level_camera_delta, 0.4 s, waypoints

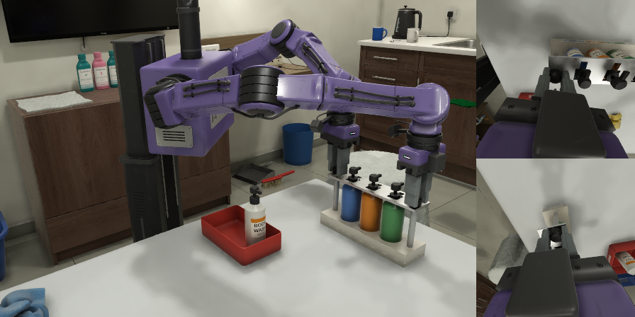R 377 437 858, 0 100 0, -84 0 -54, 25. L 245 437 1045, 0 100 0, 46 0 -89, 25. Base. Camera 594, -1 36 93, 100 3 0

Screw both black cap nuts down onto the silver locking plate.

R500500500500566500475 L500500500500567500475
